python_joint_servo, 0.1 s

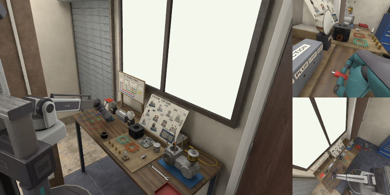R joints -5 67 173 131 79 -27, 682 -108 793, 40 -29 -87, -55 -84 3, 0, tips 18 36 104, 19 59 104, 7 33 76, -8 28 68, -16 30 59. Torso joints 706. Base. Camera -615 -978 1729, 84 35 -40, 40 -92 4
arm.servo_j([-0.083, 1.178, 0.173, 2.295, 1.375, -0.480])
arm.gripper.move(0.000)
arm.move_thumb(0.018, 0.036, 0.104)
arm.move_index(0.019, 0.059, 0.104)
arm.move_middle(0.007, 0.033, 0.076)
arm.move_ring(-0.008, 0.028, 0.068)
arm.move_little(-0.016, 0.030, 0.059)
torso.move(0.706)
base.move(0.000, 0.000, 0.000)

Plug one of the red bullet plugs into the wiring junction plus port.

arm.servo_j([-0.083, 1.177, 0.174, 2.293, 1.375, -0.477])
arm.move_thumb(0.018, 0.040, 0.101)
arm.move_index(0.020, 0.053, 0.101)
arm.move_middle(0.007, 0.032, 0.072)
arm.move_ring(-0.008, 0.028, 0.064)
arm.move_little(-0.016, 0.031, 0.058)
